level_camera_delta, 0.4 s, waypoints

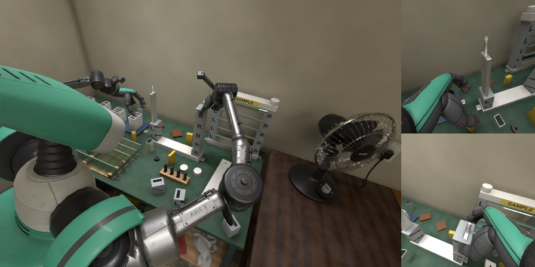R 56 435 723, -43 88 18, 39 0 92, 46, tips 15 16 124, 24 76 125, 7 76 125, -10 43 56, -22 42 51. L -258 516 808, 43 89 -15, -33 0 -94, 65, tips 15 -6 124, 24 -86 125, 6 -87 125, -10 -41 66, -22 -39 59. Base. Camera 721, 6 62 78, 99 -10 0

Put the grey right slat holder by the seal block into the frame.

R500501500500500500507t500497500i501503500m500503500r500499500l500500500 L500500500500500500501t500500500i500499500m500499500r500500500l501500500 B500500500
